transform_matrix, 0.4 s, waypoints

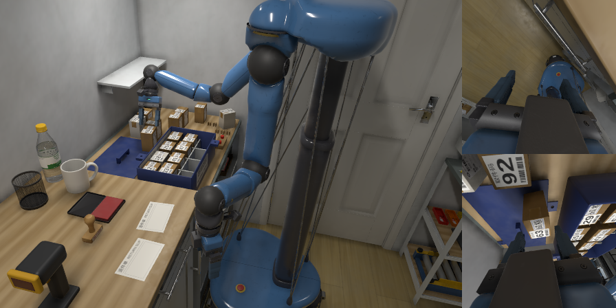R 613 -108 948, -5 40 -91, -99 -12 1, 63. L 160 510 881, 0 0 -100, 56 -83 0, 94. Base. Camera 11 1117 1639, 14 -83 -53, -98 -21 6
right matrix: 0.103 -0.993 -0.052 0.613 -0.908 -0.115 0.403 -0.108 -0.406 0.005 -0.914 0.948; gripper: 0.063
left matrix: 0.826 0.564 -0.002 0.160 0.564 -0.826 -0.001 0.510 -0.003 0.000 -1.000 0.881; gripper: 0.094
base: 0.000 0.000 0.000

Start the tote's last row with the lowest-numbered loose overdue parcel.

right matrix: 0.104 -0.993 -0.050 0.612 -0.908 -0.115 0.403 -0.099 -0.406 0.003 -0.914 0.926
left matrix: 0.826 0.564 -0.002 0.161 0.564 -0.826 -0.001 0.510 -0.003 0.000 -1.000 0.881
